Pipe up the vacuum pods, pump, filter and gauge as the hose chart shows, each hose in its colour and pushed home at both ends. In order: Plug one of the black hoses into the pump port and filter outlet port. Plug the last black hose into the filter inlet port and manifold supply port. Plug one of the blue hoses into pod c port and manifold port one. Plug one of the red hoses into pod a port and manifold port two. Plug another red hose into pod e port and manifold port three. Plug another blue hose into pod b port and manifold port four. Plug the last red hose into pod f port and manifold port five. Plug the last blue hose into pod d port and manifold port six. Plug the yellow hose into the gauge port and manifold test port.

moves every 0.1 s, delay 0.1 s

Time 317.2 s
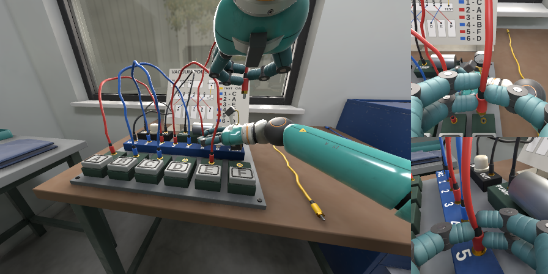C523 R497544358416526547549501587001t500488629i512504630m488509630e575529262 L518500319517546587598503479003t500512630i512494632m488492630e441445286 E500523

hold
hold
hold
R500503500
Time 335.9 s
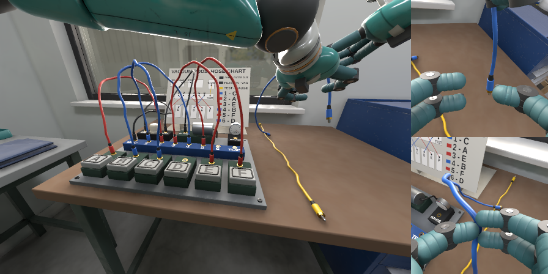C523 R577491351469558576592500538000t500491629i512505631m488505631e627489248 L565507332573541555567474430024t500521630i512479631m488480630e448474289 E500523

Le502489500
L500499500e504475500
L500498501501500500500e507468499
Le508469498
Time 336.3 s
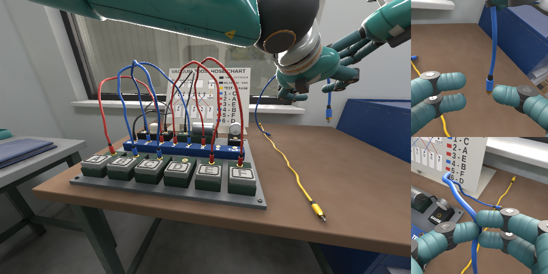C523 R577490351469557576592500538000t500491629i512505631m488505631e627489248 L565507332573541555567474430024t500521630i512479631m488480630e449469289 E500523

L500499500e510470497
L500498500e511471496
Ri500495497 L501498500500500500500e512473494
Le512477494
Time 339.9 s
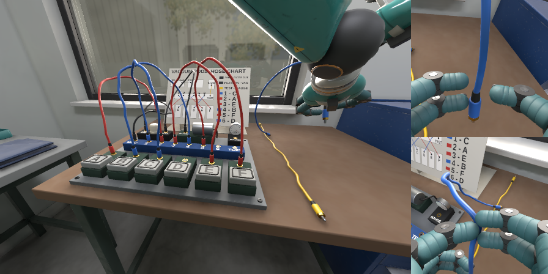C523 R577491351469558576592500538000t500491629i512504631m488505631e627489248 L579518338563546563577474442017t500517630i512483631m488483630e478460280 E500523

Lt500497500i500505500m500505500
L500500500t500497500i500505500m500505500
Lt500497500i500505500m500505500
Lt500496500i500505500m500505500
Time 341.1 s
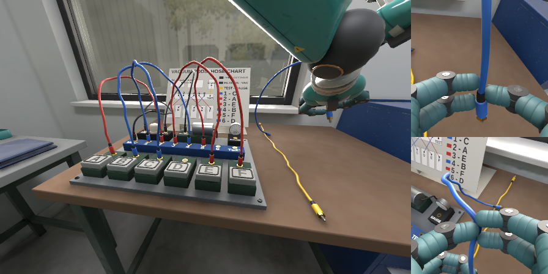C523 R577491351469558576592500538000t500491629i512504631m488505631e627489248 L579518338563546563577474442004t500513629i512493630m488490631e478460280 E500523

Lt500503500i500494501m500496500
Lt500508501i500488501m500491500
Lt500509502i500488501m500490500
Lt500507500i500492500
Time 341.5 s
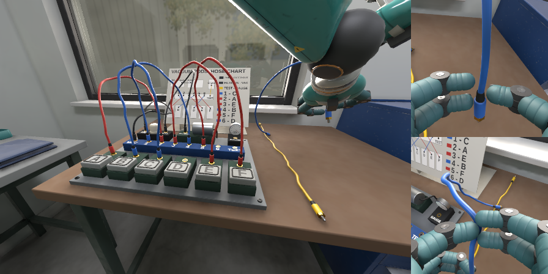C523 R577491351469558576592500538000t500491629i512504631m488505631e627489248 L579518338563546563577474442015t500517630i512485631m488485631e478460280 E500523

hold
Lt500501499
hold
hold
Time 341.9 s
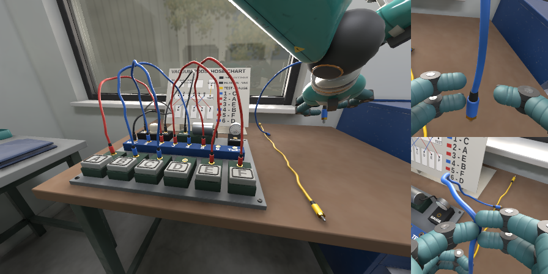C523 R577491351469558576592500538000t500491629i512504631m488505631e627489248 L579518338563546563577474442025t500522629i512480631m488480631e478460280 E500523

hold
hold
hold
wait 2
L498500500500497506500
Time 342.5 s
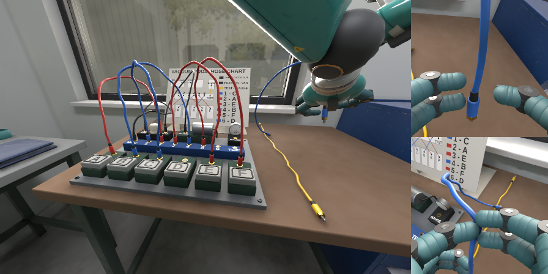C523 R577491351469558576592500538000t500491629i512504631m488505631e627489248 L579518338563546563577474442025t500522629i512480631m488479631e478460280 E500523

L497500500499495511500
L498500499499496509500e517484488
L499501499
hold
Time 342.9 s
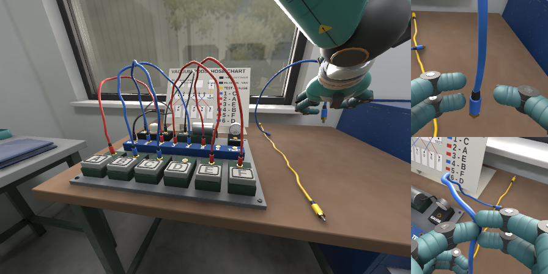C523 R577491351469557576592500538000t500491629i512504631m488505631e627489248 L578519338554553565582482446025t500522629i512480631m488479631e483455276 E500523

hold
hold
Lt500494500i500505500m500505499
hold
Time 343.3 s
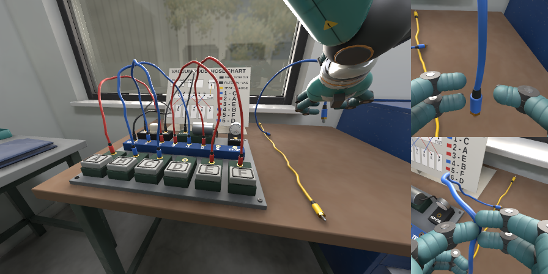C523 R577490351469558576592500538000t500491629i512504631m488505631e627489248 L578519338554553565583482446025t500522629i512480631m488479631e484454276 E500523

Li500505500m500505500
Lt500497500i500505500m500505500
Lt500498500i500505500m500505500
Lt500497500i500505500m500505500
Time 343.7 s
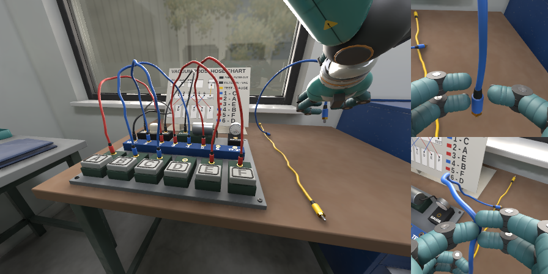C523 R577490351469558576592500538000t500491629i512504631m488505631e627489248 L578519338554553565583482446014t500516629i512485631m488485631e483454276 E500523

Lt500497500i500505500m500505500
Lt500496500i500505500m500505500
Lt500496500i500505500m500505500
Lt500501500i500505500m500500499
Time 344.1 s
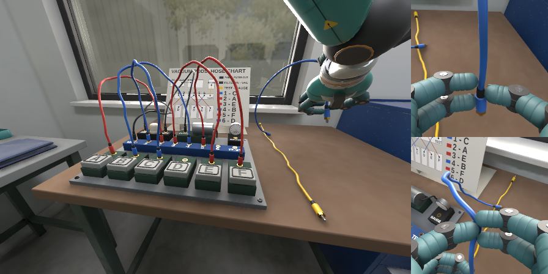C523 R577490351469558576592500538000t500491629i512504631m488505631e627489248 L578519338554553565583482446006t500513630i512491631m488490631e483454276 E500523

Li500506499m500499499
Li500506499
Li500506499
Lt500496498i500501498m500502499
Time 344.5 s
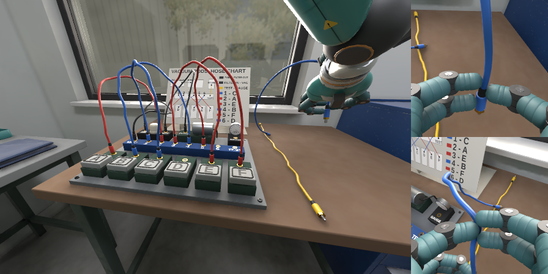C523 R577491351469558576592500538000t500491629i512504631m488505631e627489248 L578518338554553565583482446005t500515630i512495631m488490630e483454276 E500523

Lt500494497i500502497m500503498
Lt500495498i500501498m500503499
Lm500502500
hold
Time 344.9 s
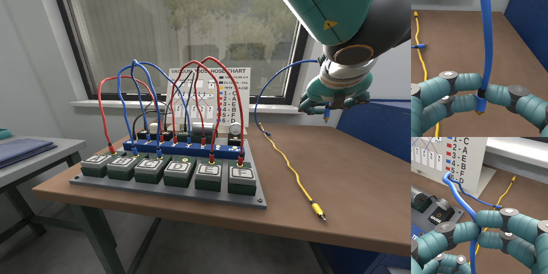C523 R577490351469558576592500538000t500491629i512504631m488505631e627489248 L578518338554553565583482446004t500513630i512494631m488491630e483454276 E500523

hold
Rt500505496i500497497m500496497 Lt500495498i500504498m500503499
Rt500498499i500505499m500504499 Lt500493496i500506497m500505497
Rt500490500i500513500m500513500 Lt500492495i500507496m500506497
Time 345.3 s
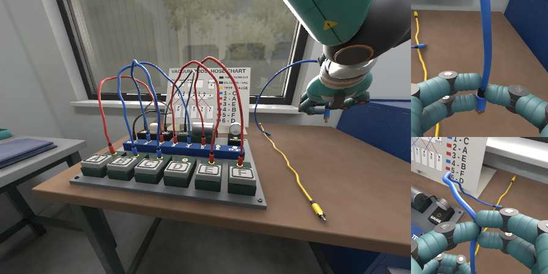C523 R577490351469558576592500538000t500491629i512504631m488505631e627489248 L578519338554553565583482446004t500513630i512494631m488491631e483454276 E500523

Rt500487501i500515500m500515500 Lt500492495
Ri500512501 Lt500491495i500507496
Rt500495500
Li500508496m500507497
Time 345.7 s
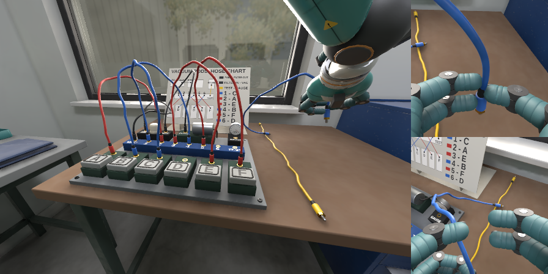C523 R577490351469557576592500538021t500480630i512518630m488518630e627489248 L578519338554553565583482446003t500513630i512495631m488491631e483454276 E500523

Lm500507496
Lt500490494
hold
Lm500508496
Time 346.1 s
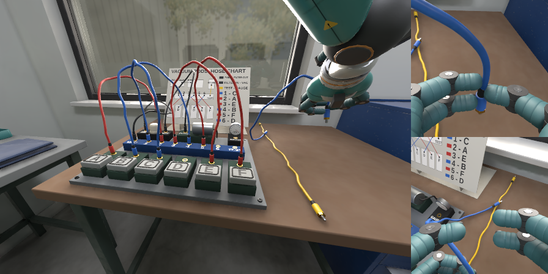C523 R577490351469558576592500538025t500478629i512520631m488520630e627489248 L578519338554553565583482446003t500513630i512495631m488491631e483455276 E500523

Li500509496
R505495494 Lt500489493i500509495
R514485483
R523479477 Li500509495m500508495
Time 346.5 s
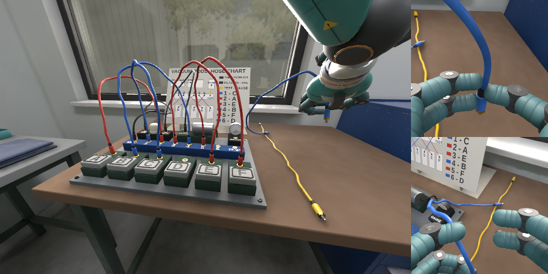C523 R578490350469558575592500538025t500478629i512520631m488520630e628489247 L578519338554553565583482446002t500513630i512495631m488491631e483455276 E500523

R528480480
R533482486 Lt500488493m500509495
R538484492
R532489496 Lt500488492i500510494
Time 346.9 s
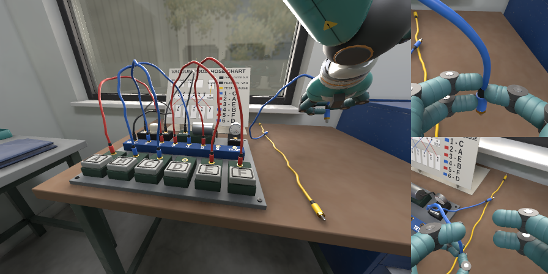C523 R589481342469557576592500538025t500478629i512520631m488520630e634482237 L578519338554553565583482446002t500513630i512495631m488491631e483455276 E500523

R516495499
hold
R499500500500500500500
hold
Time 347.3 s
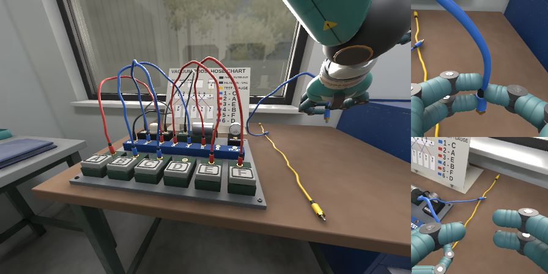C523 R598478341469558576592500539025t500478629i512520631m488520630e635480234 L578519338554553565583482446002t500512630i512495631m488491631e483455276 E500523

hold
hold
hold
R503520492502503502500e504516483 L487486498501503505500
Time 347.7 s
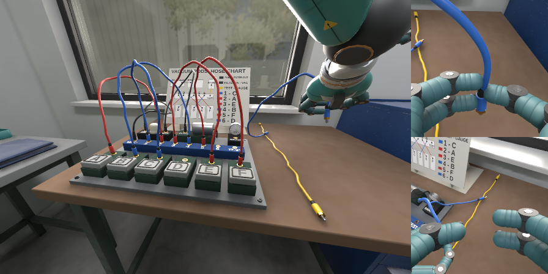C523 R597478341469557576592500539025t500478629i512520631m488520630e635480234 L578519338554553565583482446002t500512630i512495631m488491631e483454276 E500523

R506540482504506504500e507529465 L475471496502505510500
R508546475505506505500e506532456 L470464496502506512500
R509541472505504504500e502531456 L470466495502507512500
R511540470503502502500e499531456 L471465495501507511500
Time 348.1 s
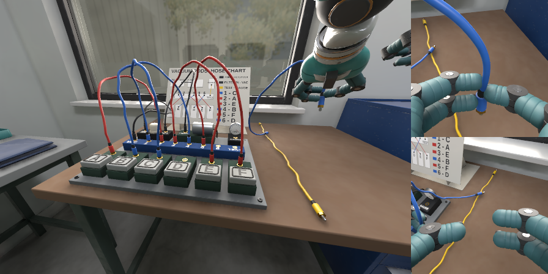C523 R599491335471552580594502533025t500478629i512520631m488520630e637489222 L570509337551557564581493441002t500512630i512495631m488491631e477441276 E500523

R512539469502500501500 L473467494500507510500
R513536466502498500500 L479466493499508508500
R513533464502497499500 L485464491498508506500
R514533463502497499500 L492464489496509503500
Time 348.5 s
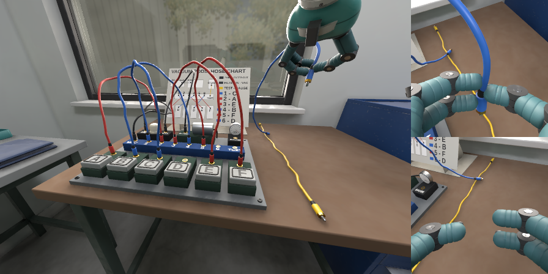C523 R604508321470548582594503533025t500478629i512520631m488520630e636502203 L558495334549564559574505433002t500512630i512495631m488492631e468425272 E500523

R513531465502497499500 L497464489493510501500
R508519479501498499500 L500464489492510500500
R502506493 L502462487492511499500
R500500500 L504463487492511498500
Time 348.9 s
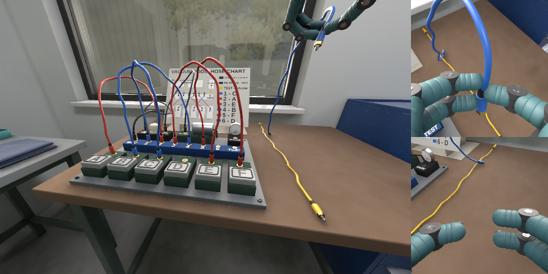C523 R609520308468547582593500536025t500478629i512520631m488520630e631509187 L556479329555569547564500423002t500512630i512495631m488492630e457422274 E500523

L504465488492510498500
L503468490493508499500
L503471492495507499500
L503475494497505499500
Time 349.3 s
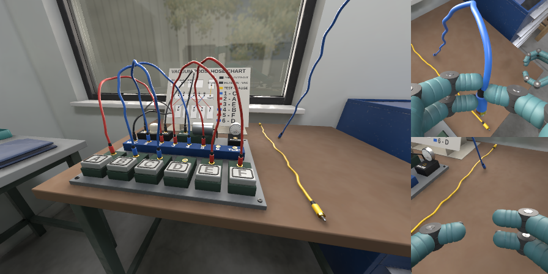C523 R609520308468547582593500537025t500478629i512520631m488520630e631509186 L558463324562572530553490416002t500512630i512495631m488492630e453425276 E500523

L501479496498503499500
L501481498
L500483500
L500484500
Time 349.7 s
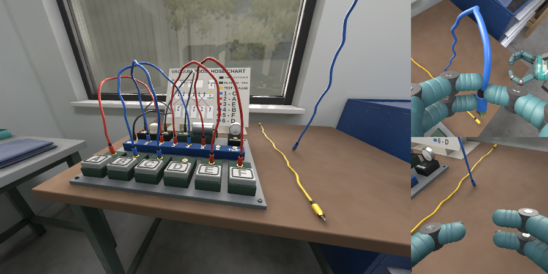C523 R609520308468547582593500537025t500478629i512520631m488520630e631509186 L559454322564573525549486414002t500512630i512495631m488492630e455424275 E500523

L500485500
L500491500
hold
hold
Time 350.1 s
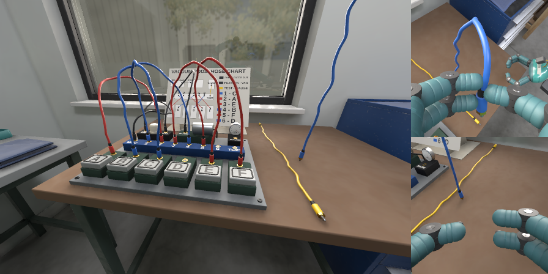C523 R609520308468547582593500537025t500478629i512520631m488520630e631509186 L559448322564573525549487414002t500512630i512495631m488492630e456423274 E500523

L500500500
hold
hold
hold
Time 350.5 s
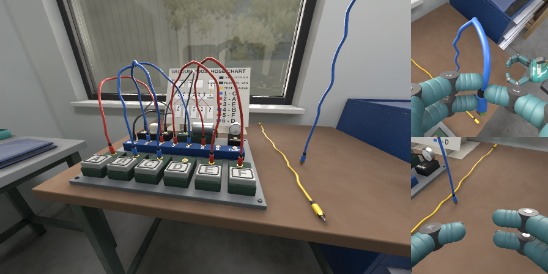C523 R609520308468547582593500537025t500478629i512520631m488520630e631509186 L559448322564573525549487414002t500512630i512495631m488492630e456423274 E500523

hold
hold
hold
hold
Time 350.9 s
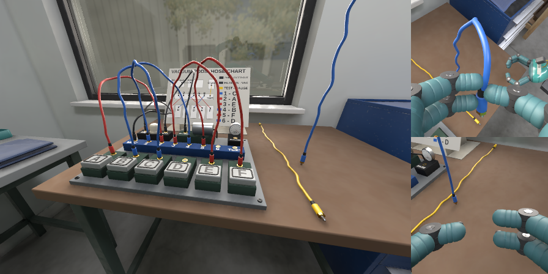C523 R609520308468547582593500537025t500478629i512520631m488520630e631509186 L559448322564573525549487414002t500512630i512495631m488492630e456423274 E500523

hold
hold
hold
hold
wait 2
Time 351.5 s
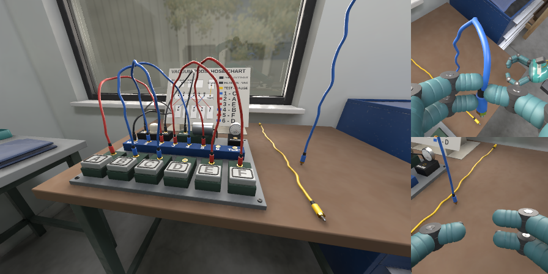C523 R609520308468547582593500537025t500478629i512520631m488520630e631509186 L559448322564573525549487414002t500512630i512495631m488492630e456423274 E500523

hold
hold
hold
hold
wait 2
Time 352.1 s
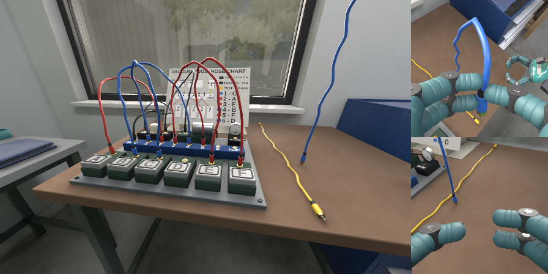C523 R609520308468547582593500537025t500478629i512520631m488520630e631509186 L559448322564573525549487414002t500512630i512496631m488492630e456423274 E500523

hold
hold
hold
hold
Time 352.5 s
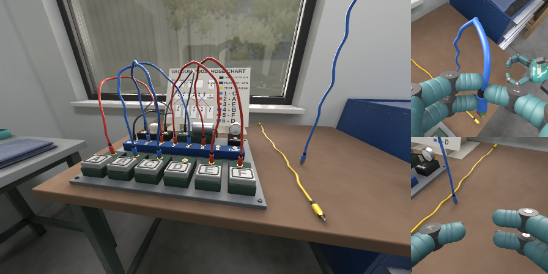C523 R609520308468547582593500537025t500478629i512520631m488520630e631509186 L559448322564573525549487414002t500512630i512496631m488492630e456423274 E500523

hold
hold
hold
hold
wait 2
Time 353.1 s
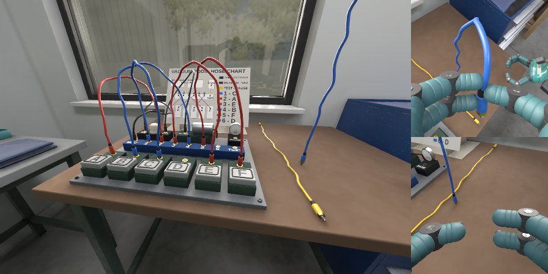C523 R609520308468547582593500537025t500478629i512520631m488520630e631509186 L559448322564573525549487414002t500512630i512496631m488492630e456423274 E500523

hold
hold
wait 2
R486516510503496502500
R472532519506493504500
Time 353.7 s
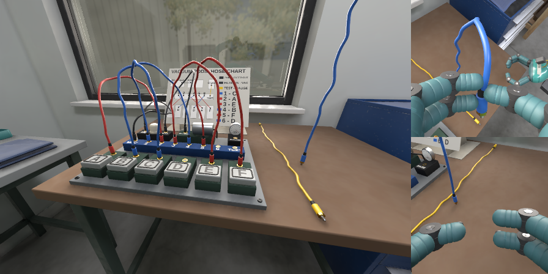C523 R609520308467546582593500537025t500478629i512520631m488520630e631509186 L559448322564573525549487414002t500512630i512496631m488492630e456423274 E500523

R467538523507492505500
R467537524506492505500
R469534525505493504500
R470529525505494503500
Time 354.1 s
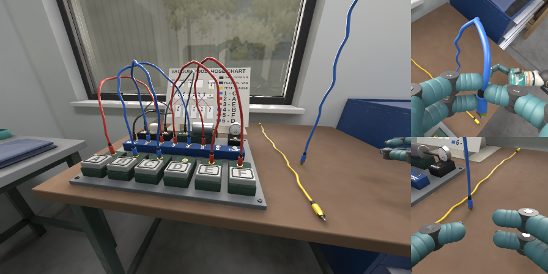C523 R595536318454536581588503548025t500478629i512520631m488520630e624522195 L559448322564573525549487414002t500512630i512496631m488492630e456423274 E500523

R473525527504496502500
R476520527502498502500
R486511517501499501500
R495504506
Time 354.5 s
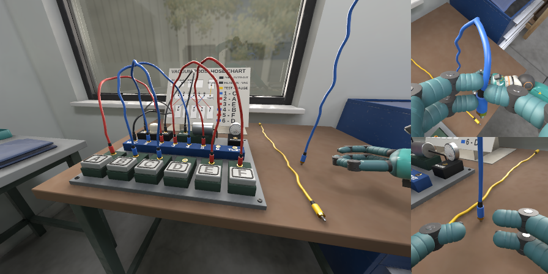C523 R584546330449530580585503553025t500478629i512520631m488520630e616532207 L559448322564573525549487414001t500512630i512496631m488492630e456423274 E500523

hold
hold
hold
hold
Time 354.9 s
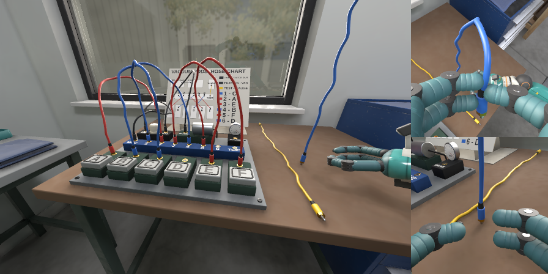C523 R584546330449530580585503553025t500478629i512520631m488520630e615533208 L559448322564573525549487414001t500512630i512496631m488492630e456423274 E500523

hold
hold
hold
hold
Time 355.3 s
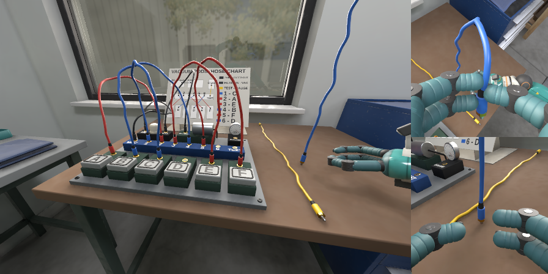C523 R584546330449530580585503553025t500478629i512520631m488520630e615533208 L559448322564573525549487414001t500512630i512496631m488492630e456423274 E500523

hold
hold
hold
hold
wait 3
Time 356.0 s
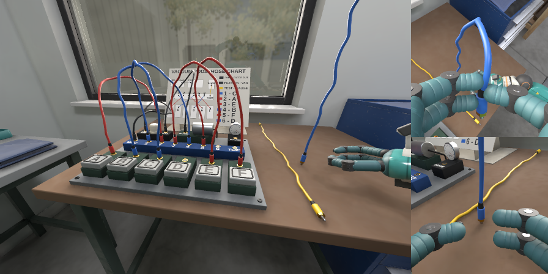C523 R584546330449530580585503553025t500478629i512520631m488520630e615533208 L559448322564573525549487414001t500512630i512496631m488492630e456423274 E500523

R495504509500501501500
R489508519500503501500
R487508521500503501500
R489507518500502501500
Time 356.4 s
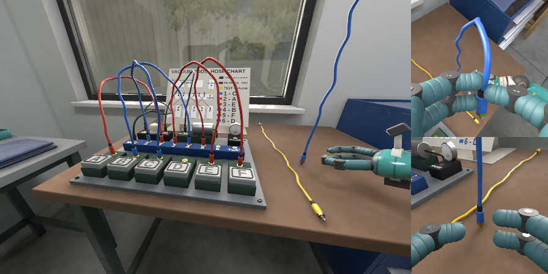C523 R581548334450530581586504551025t500478629i512520631m488520630e613534212 L559448322564573525549487414001t500512630i512496631m488492630e456423274 E500523

R491506515501502501500
R493505513
R493505512e491505512
R493503511 Le500497498
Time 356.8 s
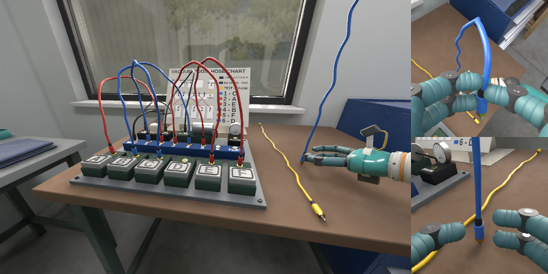C523 R578550341452528583587505549025t500478629i512520631m488520630e609536218 L559448322564573525549487414002t500512630i512496631m488492630e456423274 E500523

R496502506
hold
hold
Rt500506500i500496500m500496500
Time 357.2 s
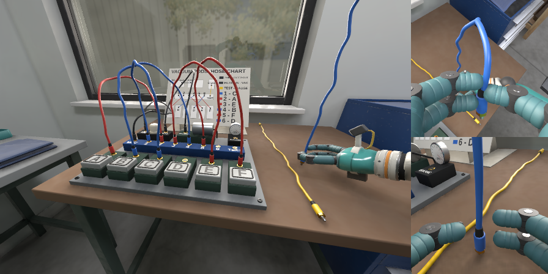C523 R576551344452528583587505549025t500478629i512520631m488520630e607537220 L559448322564573525549487414002t500512630i512496631m488492630e456422273 E500523

Ri500495500
Ri500495500m500496500
Rt500503500i500495500m500496500
Rt500502500i500495500m500496500
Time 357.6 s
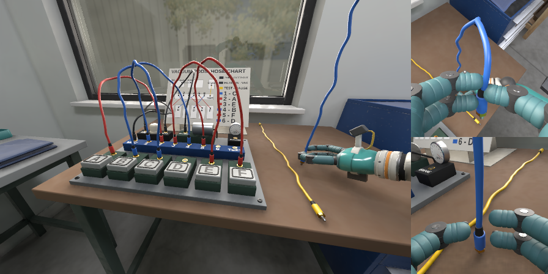C523 R576551344452528583587505549016t500483629i512516631m488517630e607537220 L559448322564573525549487414002t500512630i512495631m488492630e456422273 E500523

Rt500502500i500495500m500496500
Rt500503500i500495500m500496500
Rt500504500i500495500m500496500
Rt500504500i500495500m500496501
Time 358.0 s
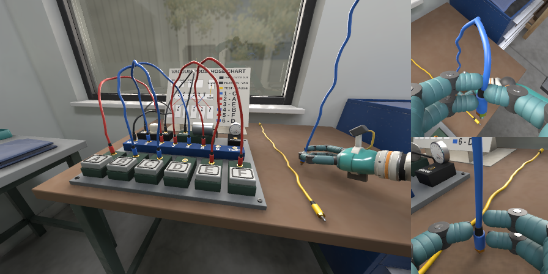C523 R576551344452528583587505549009t500486629i512511631m488513630e607537220 L559448322564573525549487414002t500512630i512495631m488492630e456422273 E500523

Rt500499500i500495500m500495501
Ri500494499m500501500
Ri500494499m500501499
Ri500493499
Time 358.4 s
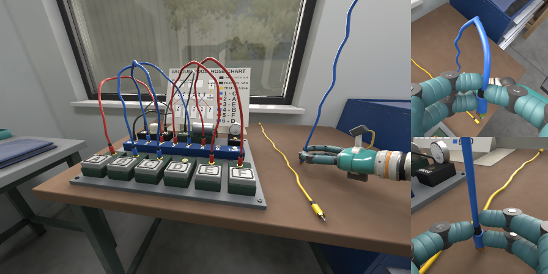C523 R576551344452528583587505549005t500486630i512507632m488510632e607537220 L559448322564573525549487414002t500512630i512495631m488492630e456422274 E500523

Rt500503498i500498498m500496499
Rt500505498m500495499
Rt500504498m500496499
hold
